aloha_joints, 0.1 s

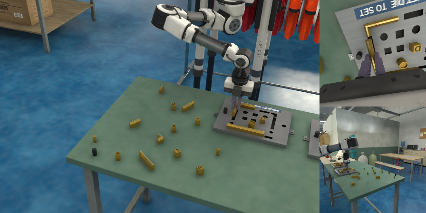R joints 41 105 -98 131 96 -74 87, 573 144 62, 0 0 -100, -2 100 0, 12. Torso joints 660. Base. Camera 1845 324 927, -76 -31 -57, -39 92 1
[0.718, 1.825, -1.706, 2.285, 1.683, -1.300, 1.516, 0.10, 0.660, 0.000, 0.000, 0.000]

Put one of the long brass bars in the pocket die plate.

[0.705, 1.808, -1.735, 2.287, 1.650, -1.289, 1.533, 0.00, 0.661, 0.000, 0.000, 0.000]
